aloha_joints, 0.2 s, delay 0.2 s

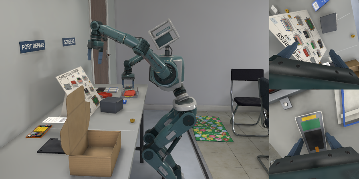R joints 121 62 -125 126 -83 76 -28, 361 -256 17, 0 0 -100, 100 -5 0, 77. L joints 145 42 -126 61 -59 106 -121, 493 375 331, 12 -2 -99, -72 69 -10, 110. Torso joints 266. Base. Camera 100 1872 504, 9 -97 -23, -100 -9 -1
[2.533, 0.733, -2.196, 1.073, -1.029, 1.843, -2.104, 1.00, 2.120, 1.087, -2.187, 2.204, -1.441, 1.326, -0.496, 0.70, 0.266, 0.000, 0.000, 0.000]

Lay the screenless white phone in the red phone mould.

[2.533, 0.734, -2.196, 1.073, -1.029, 1.843, -2.104, 1.00, 2.133, 1.090, -2.176, 2.205, -1.424, 1.343, -0.499, 0.63, 0.266, 0.000, 0.000, 0.000]
